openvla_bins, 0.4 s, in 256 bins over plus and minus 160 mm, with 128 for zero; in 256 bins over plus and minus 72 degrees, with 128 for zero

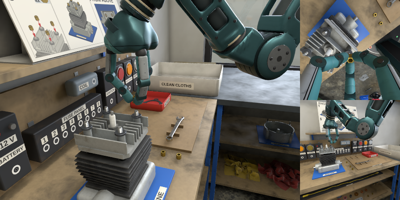R -30 -9 439, 4 92 38, 100 -2 -6, 8, tips 0 -12 152, 12 7 152, -10 6 153. Base. Camera 1231, -4 -93 -37

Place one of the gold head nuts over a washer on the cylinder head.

128 132 124 128 124 127 0 128 128 128 128 128 128 128 128 128 128 128 128
